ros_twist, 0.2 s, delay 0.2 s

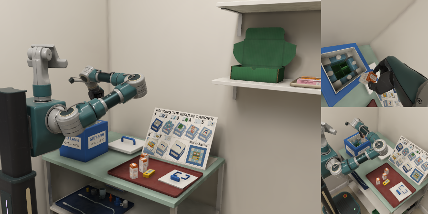R 460 91 305, 5 -9 -99, 87 50 0, 15, tips 15 25 124, 15 65 125, 6 44 64, -10 42 58, -22 41 52. Base. Camera -716 -1089 677, 83 52 -22, 54 -84 2

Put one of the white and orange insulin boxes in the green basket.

twist: {linear: {x: 0.002, y: 0.165, z: -0.018}, angular: {x: 0.02, y: 0.01, z: -0.66}}
gripper: {position: 0.001}
thumb: {thumb_x: 0.000, thumb_y: 0.000, thumb_z: 0.000}
index: {index_x: 0.000, index_y: 0.000, index_z: 0.000}
middle: {middle_x: 0.000, middle_y: 0.000, middle_z: 0.000}
ring: {ring_x: 0.000, ring_y: 0.000, ring_z: 0.000}
little: {little_x: 0.000, little_y: 0.000, little_z: 0.000}
cmd_vel: {linear: {x: 0.000, y: 0.000}, angular: {z: 0.00}}
